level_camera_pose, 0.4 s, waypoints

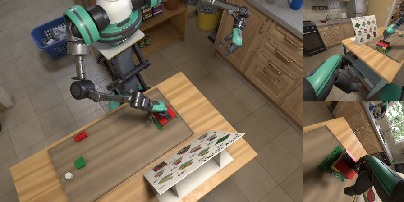R -1 1029 507, 9 95 -28, 81 9 58, 52, tips 15 0 124, 12 92 124, 6 44 74, -10 41 66, -22 39 60. L 369 953 880, -56 82 -13, -21 1 98, 38, tips 15 -10 124, 15 -84 125, 6 -43 74, -10 -40 66, -21 -39 59. Base. Camera 2014, -3 86 50, 100 4 0
R500757377509595472581509558052t500500500i500500500m500500500r500500500l500500500 L592738470444582487479501598038t500500500i500500500m500500500r500500500l500500500 B500500500

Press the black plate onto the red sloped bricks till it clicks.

R498754378503595470581515557054t501500500i508504501r500500499l501500499 L593739469444582488479500598039r500500499
